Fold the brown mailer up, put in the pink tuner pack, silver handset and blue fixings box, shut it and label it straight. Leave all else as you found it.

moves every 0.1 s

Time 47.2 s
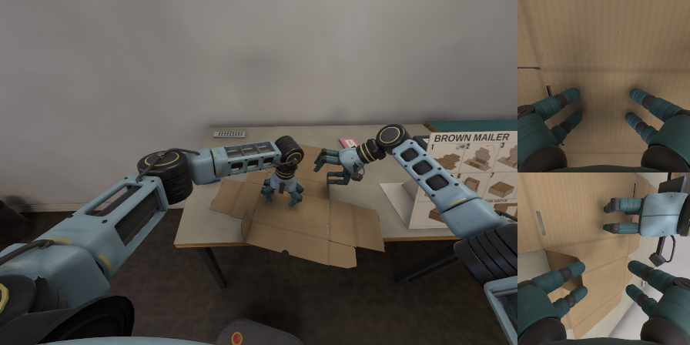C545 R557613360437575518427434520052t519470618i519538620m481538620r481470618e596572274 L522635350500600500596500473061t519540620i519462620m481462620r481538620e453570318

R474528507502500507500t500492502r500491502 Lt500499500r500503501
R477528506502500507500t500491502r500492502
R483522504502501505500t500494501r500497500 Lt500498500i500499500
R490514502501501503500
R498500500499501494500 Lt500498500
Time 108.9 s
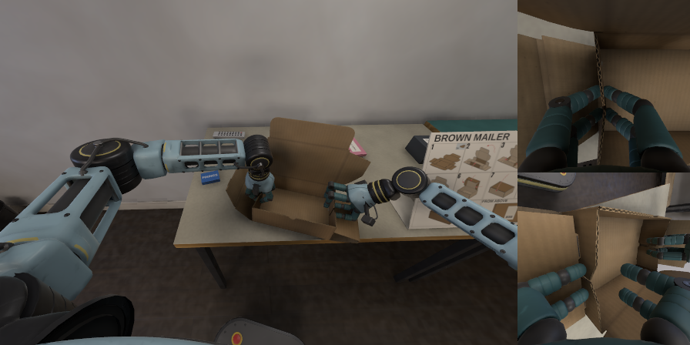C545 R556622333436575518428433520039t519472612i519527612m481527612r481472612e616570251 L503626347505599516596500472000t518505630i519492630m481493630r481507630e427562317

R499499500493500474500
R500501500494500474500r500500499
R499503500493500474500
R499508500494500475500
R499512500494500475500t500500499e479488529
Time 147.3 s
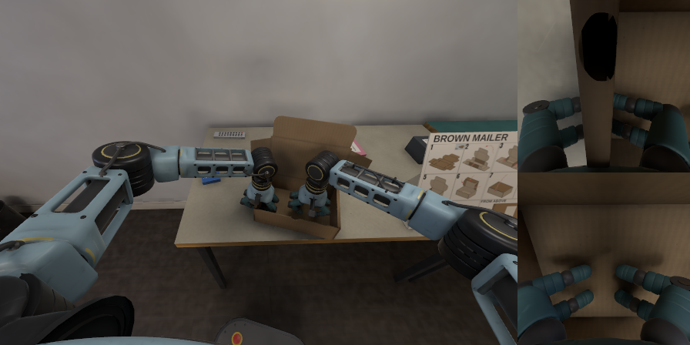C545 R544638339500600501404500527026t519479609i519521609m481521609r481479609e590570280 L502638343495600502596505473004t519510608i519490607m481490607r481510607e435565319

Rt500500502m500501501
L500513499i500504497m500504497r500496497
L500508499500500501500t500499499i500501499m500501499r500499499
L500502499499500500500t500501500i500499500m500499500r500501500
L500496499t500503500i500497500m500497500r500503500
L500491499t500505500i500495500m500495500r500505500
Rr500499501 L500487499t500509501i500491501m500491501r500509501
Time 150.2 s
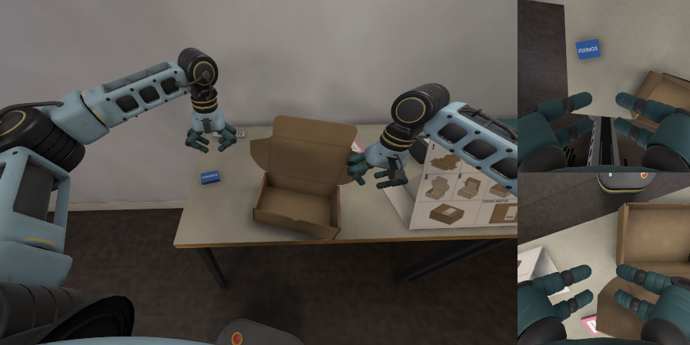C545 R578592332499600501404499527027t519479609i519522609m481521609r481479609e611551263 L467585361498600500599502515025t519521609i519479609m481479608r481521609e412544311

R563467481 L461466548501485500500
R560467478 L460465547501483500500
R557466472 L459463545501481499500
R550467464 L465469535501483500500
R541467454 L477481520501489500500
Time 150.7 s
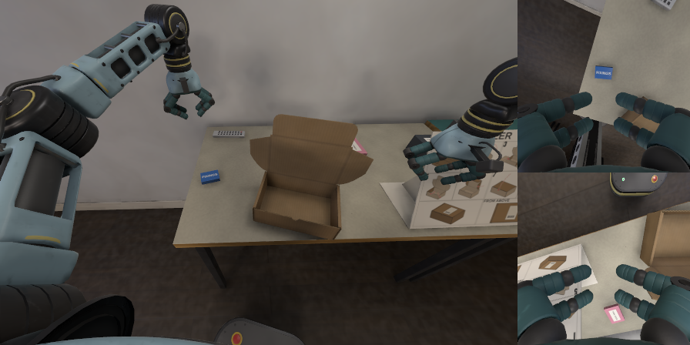C545 R602578321499600501404499527027t519479609i519522609m481521609r481479609e620545249 L451569381500600499592500538025t519521609i519479609m481479608r481521609e421537314

R521473447
R496481442e514496459
R472491444
R455499448
R445505454
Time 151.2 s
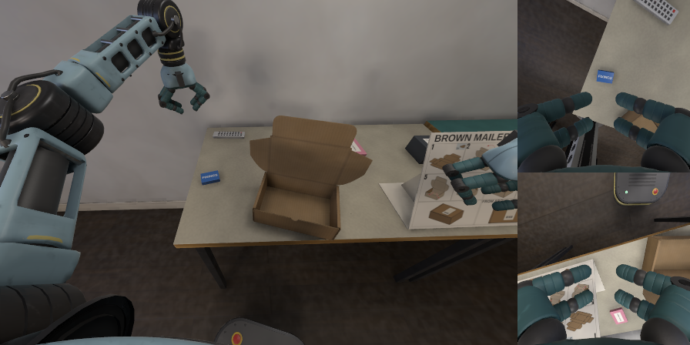C545 R602571302500600502404500527027t519479609i519522609m481521609r481479609e625545233 L448568383499600500591500542025t519521609i519479609m481479608r481521609e422536315

R439508460
R437507469
R437502478 L500499499
R449498487
R468498494
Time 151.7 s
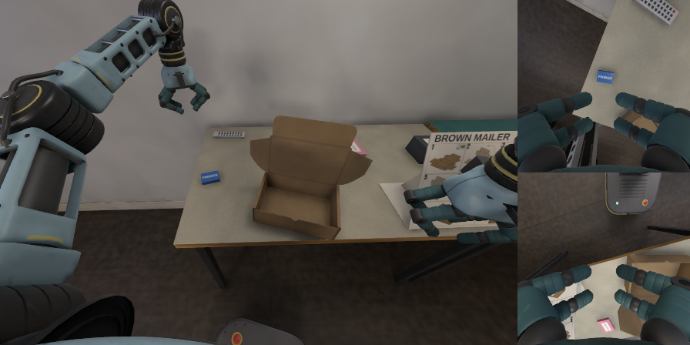C545 R576573288501600501404501527027t519479609i519522609m481521609r481479609e625545236 L449568383499600500591500542025t519521609i519479609m481479608r481521609e423536315

hold
hold
R499500498
hold
hold
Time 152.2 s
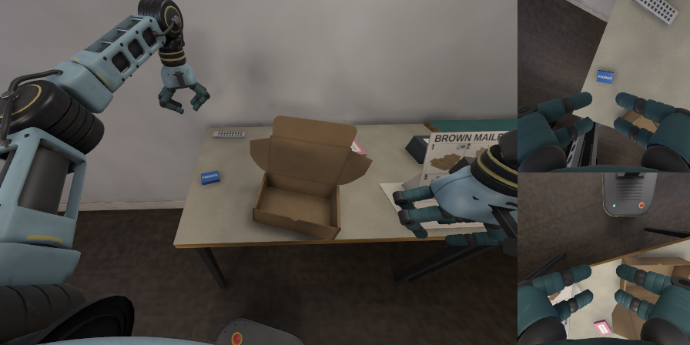C545 R572573287500600500404500527027t519479609i519522609m481521609r481479609e624544238 L448568383499600500591500542025t519521609i519479609m481479608r481521609e422536314

hold
L499500498
L499500497
hold
hold
hold
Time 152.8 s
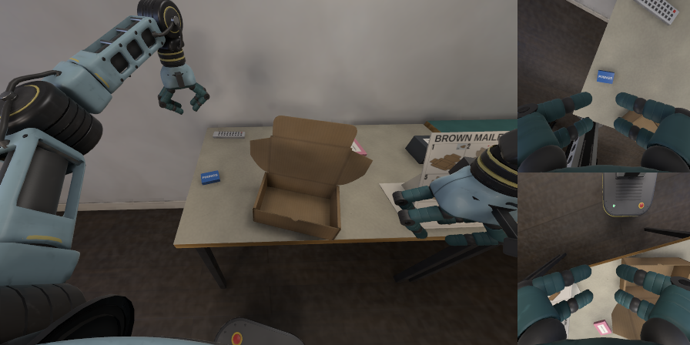C545 R572573287500600500404500527027t519479609i519522609m481521609r481479609e624544238 L448569383499600500591500542025t519521609i519479609m481479608r481521609e422536314

hold
Rt500495507i500505507m500505507r500495507
Rt500482518i500518518m500519518r500481518
Rt500468521i500534521m500534521r500466521
Rt500464513i500534515m500535515r500465515
Rt500476505i500528506m500528506r500472506
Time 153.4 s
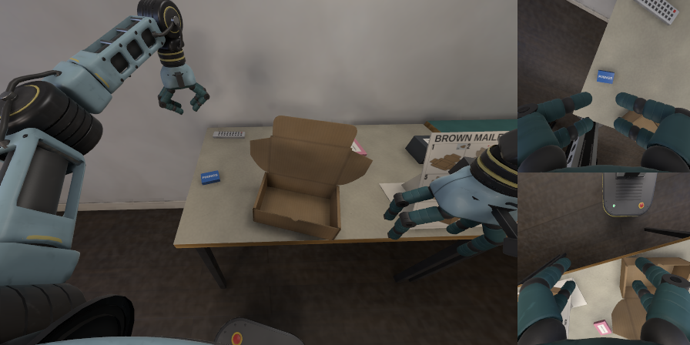C545 R572573287500600500404500527097t519442631i519555631m481555631r481445631e624544238 L448569383499600500591500542025t519521609i519479609m481479608r481521609e422536314

Rt500487500
hold
hold
Rt500499500 Lt500501501m500500501r500501501
Lt500505508i500495508m500495508r500506508
Lt500518518i500481518m500481518r500519518
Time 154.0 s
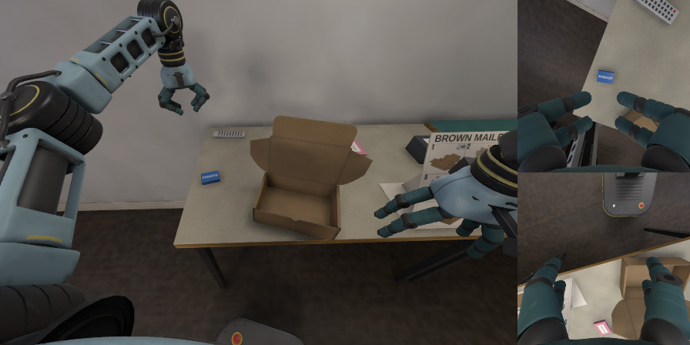C545 R572573287500600500404500527112t519434631i519566631m481566631r481434631e624544238 L448569383499600500591500542028t519523611i519478611m481478611r481522611e422536314

Lt500532520i500465521m500465521r500534521
Lt500536513i500465515m500465515r500535515
Lt500524505i500472505m500472505r500528505
Lt500514500m500485500
Lt500505500m500493500
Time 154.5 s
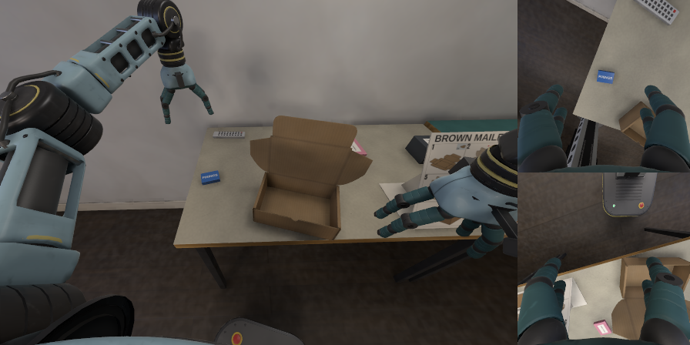C545 R572573287500600500404500527112t519434631i519566631m481566631r481434631e624544238 L448569383499600500591500542112t519565631i519436631m481435631r481564631e422536314

Li500497500r500503500
hold
B502497498
B506492496
L501499499 B510486493
B514480490
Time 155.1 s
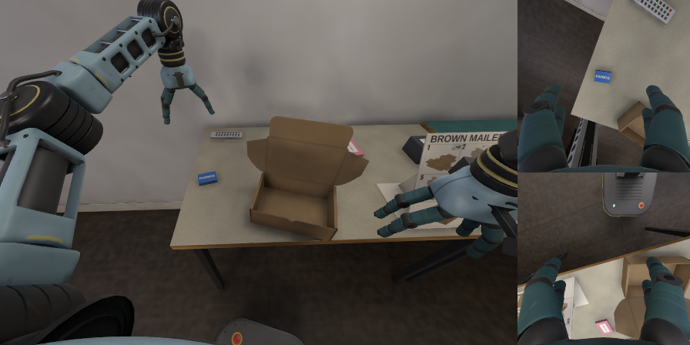C545 R572572287500600500404500527112t519434631i519566631m481566631r481434631e626544238 L449569383500600501591500542112t519566631i519434631m481434631r481566631e425536315

B518474486
B523468483
B526464480
B529459478
B532454476
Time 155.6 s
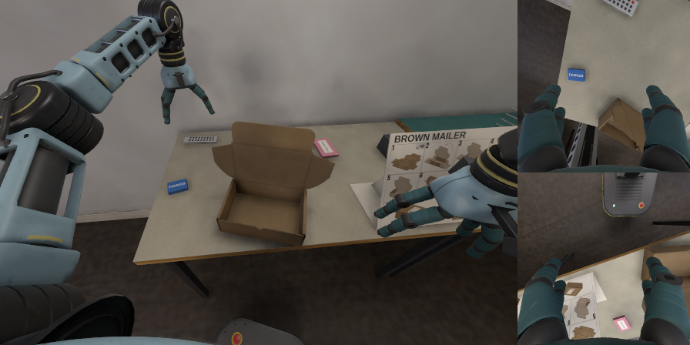C545 R572573287500600500404500527112t519434631i519566631m481566631r481434631e625544238 L448569383499600500591500542112t519566631i519434631m481434631r481566631e423536314

B535450474
B537446472
B539443470
B540441468
B541439467
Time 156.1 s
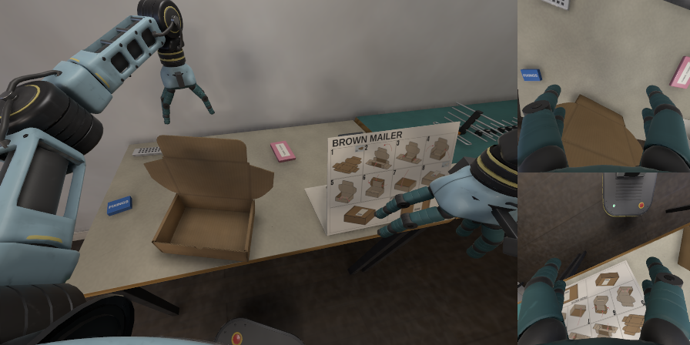C545 R572573287500600500404500527112t519434631i519566631m481566631r481434631e624544238 L448569383499600500591500542112t519566631i519434631m481434631r481566631e422536314

B543437467
B544436467
B544437467
B543437467
B542438467
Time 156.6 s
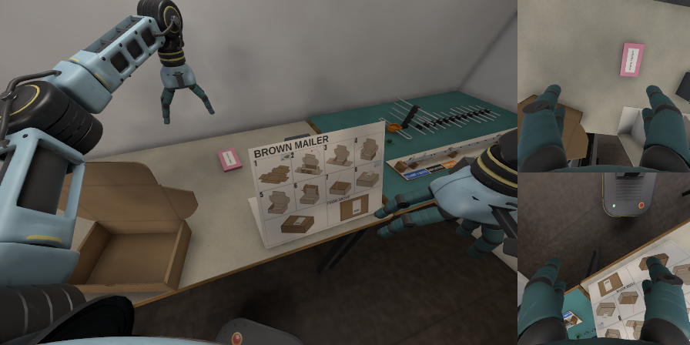C545 R572573287500600500404500527112t519434631i519566631m481566631r481434631e624544237 L448569383499600500591501542112t519566631i519434631m481434631r481566631e422536314

B541439468
B540442469
B538444470
B536448472
B534452474
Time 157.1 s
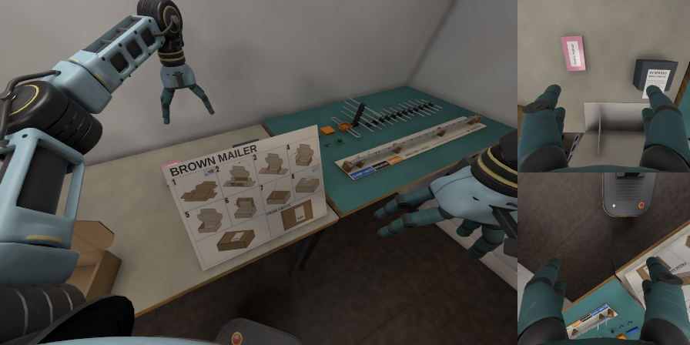C545 R572573287500600500404500527112t519434631i519566631m481566631r481434631e624544237 L448569383499600500591501542112t519566631i519434631m481434631r481566631e421536314

B531456477
B528460479
B524465482
B521471484
B517476487
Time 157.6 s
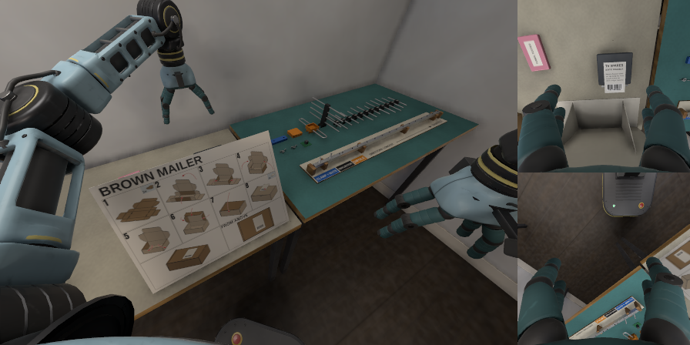C545 R572573287500600500404499527112t519434631i519566631m481566631r481434631e623544237 L448568383499600500591501542112t519566631i519434631m481434631r481566631e421536314

B513482490
B508488494
B504495497
hold
hold
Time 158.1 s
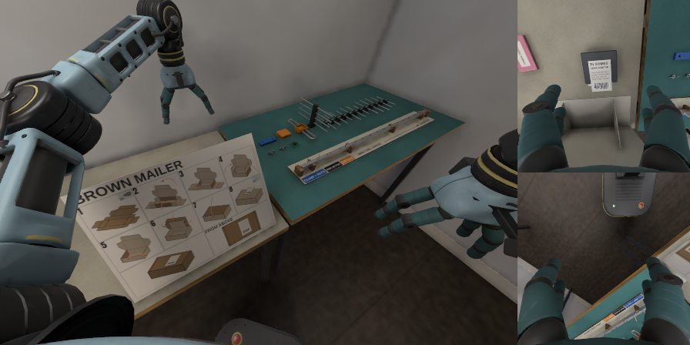C545 R572573287500600500404500527112t519434631i519566631m481566631r481434631e624544238 L448568383499600500591501542112t519566631i519434631m481434631r481566631e421536314

hold
hold
hold
hold
hold
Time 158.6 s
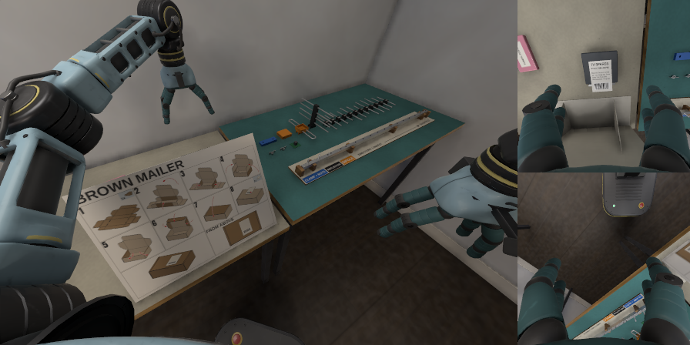C545 R572573287500600500404500527112t519434631i519566631m481566631r481434631e624544238 L448569383499600500591501542112t519566631i519434631m481434631r481566631e422536314

hold
Rt500508500i500492500m500492500r500508500 L479506493500499500500t500495500i500505500m500505500r500495500
Rt500512500i500488500m500488500r500512500 L459513487500498500500
Rt500511500m500489500 L442520482500497500500i500505500r500495500
Rt500511499i500490499m500489499r500510499 L437522480500497499500t500497501i500505502m500505502r500495502
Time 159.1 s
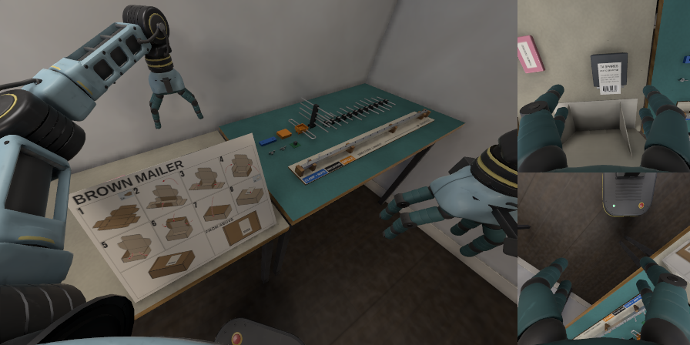C545 R572573287500600500404500527095t519445631i519556632m481556631r481444632e624544238 L438572380499600501590501544106t519561631i519439631m481439632r481562631e412539311

Rt500511499i500490499m500489499r500510499 L438524481500496499500t500486503i500522504m500522504r500478504
Rt500511500i500490500m500489500r500511500 L440525481t500495501i500509502m500508502r500491502
Rt500513500i500489500m500488500r500512500 L441527482499497500500t500487502i500521502m500520502r500479502
Rt500513500i500488500m500487500r500512500 L441528482499497501500t500508498i500489497m500489497r500511497
Rt500512500i500489500m500488500r500512500 L441530481500496501500
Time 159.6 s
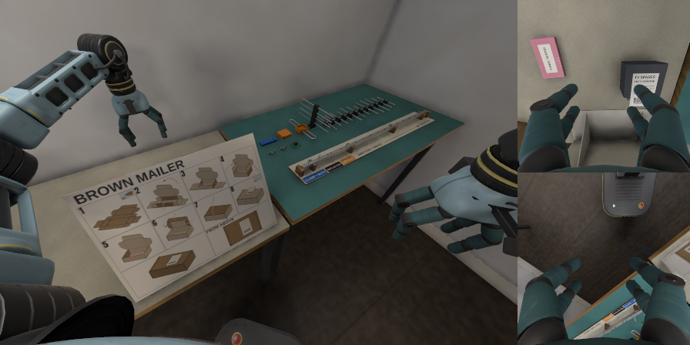C545 R572573287500600500404500527061t519463631i519541631m481539631r481460631e624544238 L412583373500600500588500548079t519550634i519455635m481454635r481545635e396545300

Rt500512500i500489500m500488500r500512500 L442531482500496500500t500510497
Rt500511500i500488500m500488500r500512500 L443532482500497500500
Rt500505500i500488500m500490500r500512500 L444533482500497500500m500497499
Rt500504500i500494500m500495500r500505500 L445535483500497501500m500499499
Ri500494500m500496500r500505500 L446536483500497501500
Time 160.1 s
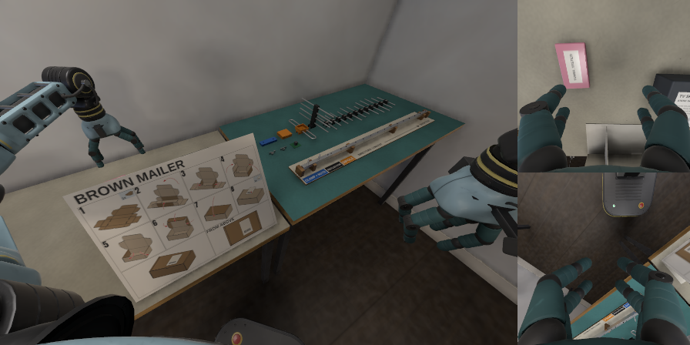C545 R572573287500600500404500527033t519476631i519525632m481524631r481476631e624544238 L388597366500600500585500552103t519560631i519441632m481440632r481559631e388550290

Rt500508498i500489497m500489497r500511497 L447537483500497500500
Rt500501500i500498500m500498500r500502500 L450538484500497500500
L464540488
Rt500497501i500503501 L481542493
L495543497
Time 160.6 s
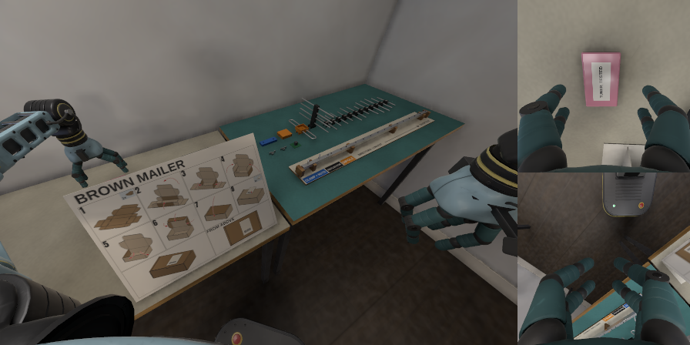C545 R572573287500600500404500527026t519479631i519522631m481521631r481479631e625544238 L370614361501600499584500555103t519560631i519441631m481440631r481560631e386553287

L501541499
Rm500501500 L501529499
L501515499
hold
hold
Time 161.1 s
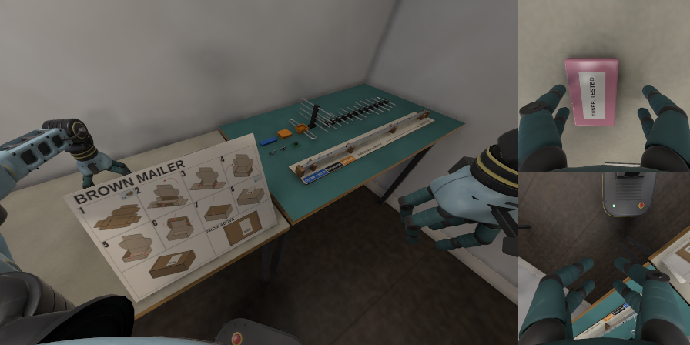C545 R572573287500600500404500527027t519479631i519522631m481522631r481478631e625544238 L370626361500600499584500555103t519560631i519441631m481440631r481560631e387556288

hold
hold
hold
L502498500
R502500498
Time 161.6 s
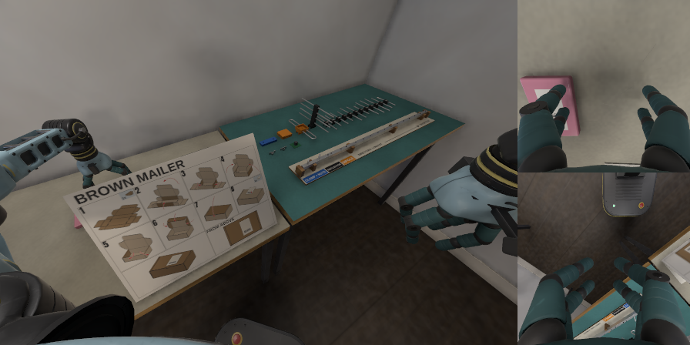C545 R572573287500600500404500527027t519479631i519522631m481522631r481478631e625544238 L370626361500600500584500555103t519560631i519441631m481440631r481560631e387556288

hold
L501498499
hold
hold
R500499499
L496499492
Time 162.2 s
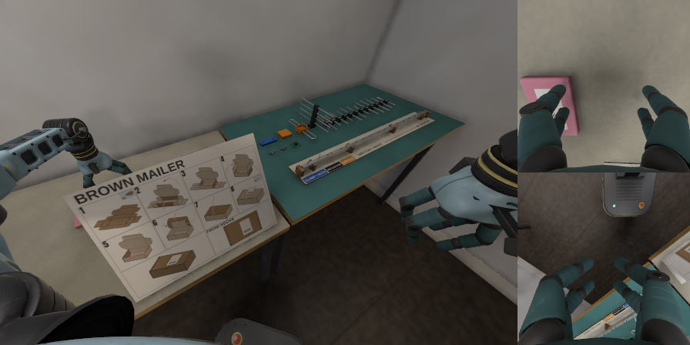C545 R573573287500600500404500527027t519479631i519522631m481522631r481478631e625544238 L370626361500600500584500555103t519560631i519441631m481440631r481560631e387556288

L487499480
L479499469500499500500
L474499462
L473499460
L473499460500499500500
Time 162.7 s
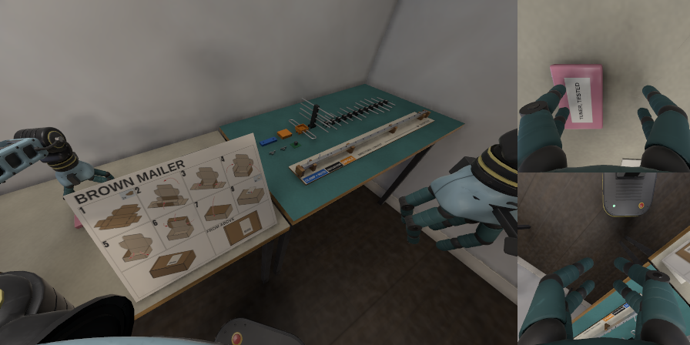C545 R572572287500600500404500527027t519479631i519522631m481522631r481478631e625544238 L362626350500600500583500556103t519560631i519441631m481440631r481560631e382554278

L478499468
L487499480
L495499491
hold
hold
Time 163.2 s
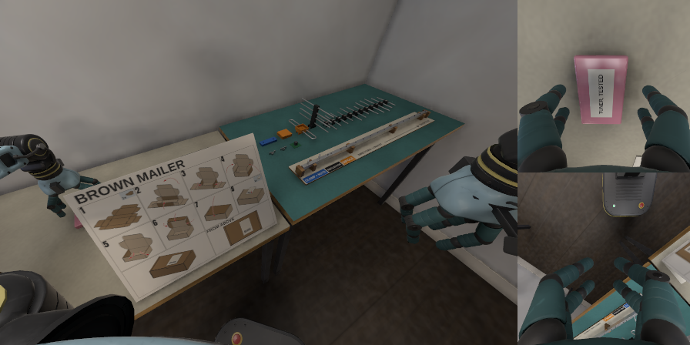C545 R573572287500600500404500527027t519479631i519522631m481522631r481478631e625544238 L356626342500600500583500556103t519560631i519441631m481440631r481560631e379552271

hold
L500509497t500494500i500504500m500505500r500496500
L499518496
L499521496t500495500m500505500r500496500
L499517498t500495500i500504500m500505500r500496500
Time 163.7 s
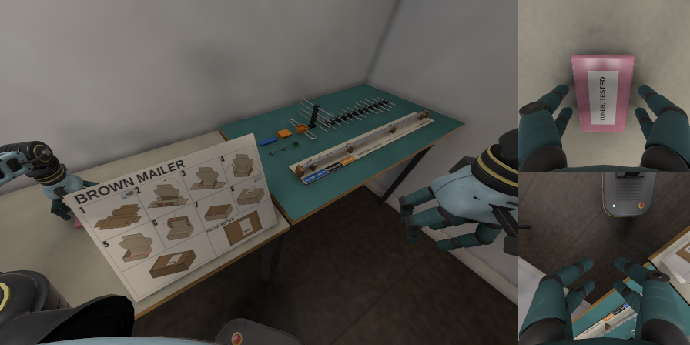C545 R572572287500600500404500527027t519479631i519522631m481522631r481478631e625544238 L356630342500600500583500556094t519555631i519444632m481445631r481556632e379553272

L500509499t500495500m500505500r500496500
Lt500495500i500503500m500505500
Lt500495500i500504500m500505500r500496500
Lt500495500m500505500r500496500
Lt500495500i500504500m500505500
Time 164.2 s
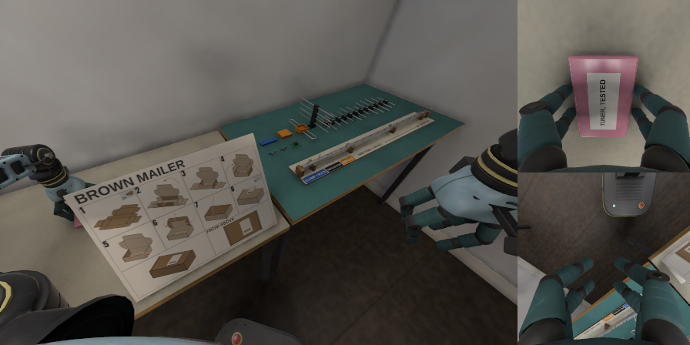C545 R573572287500600500404500527027t519479631i519522631m481522631r481478631e625544238 L355633342500600500583500556081t519546631i519449632m481452631r481550631e380553273

Lt500495500i500504500m500505500r500496500
Lt500500501m500499500r500496500
Lt500501500i500504500m500499500
Li500499500r500496500
Lr500496500
R502502496 L501492499t500497500i500505500m500506500r500495500
R505505491 L501480499t500491500i500514500m500515500r500488500
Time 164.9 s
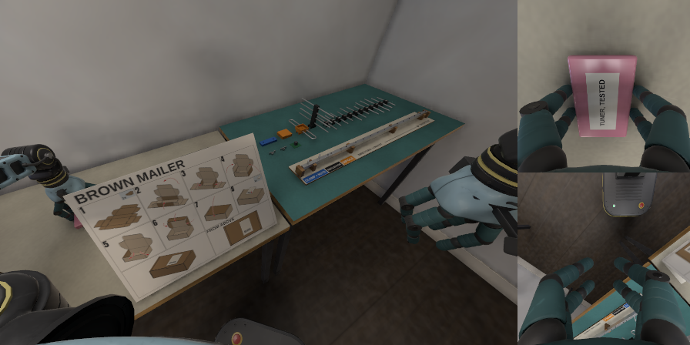C545 R573573287500600500404500527027t519479631i519522631m481522631r481478631e625544238 L356633342500600500583500556078t519546631i519451631m481452631r481546631e380553273

R506506489 L501466499t500486500i500523499m500523499r500480499
R505505491 L501455499m500522499r500478498
Re501501498 L505448493e496497484
L512445484
L518443475
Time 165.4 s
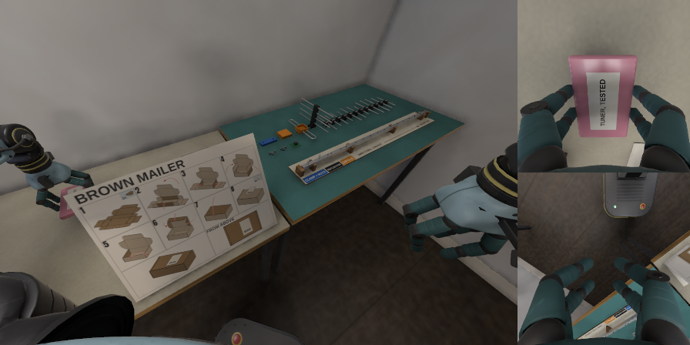C545 R574575285500600500404500527027t519479631i519522631m481522631r481478631e626545234 L357615340500600500583500556074t519544631i519454631m481454631r481545631e378551267

L522442469
L523441467
L524442467
L523442466
L521443465499499499500
